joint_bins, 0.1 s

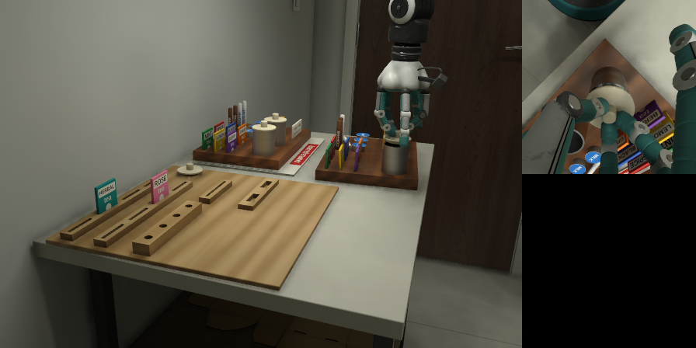R joints 31 20 133 0 26 -27, 380 -193 919, 0 0 -100, 100 -8 0, 11, tips 0 -13 146, 91 -29 145, 8 11 146, -8 11 146, -89 -29 145. Torso joints 731. Base. Camera 292 881 1174, 33 -88 -33, -93 -36 1

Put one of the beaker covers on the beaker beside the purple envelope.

128 130 128 128 127 128 0 128 128 128 128 128 128 128 128 128 128 128 128 128 128 128 128 128 128 128
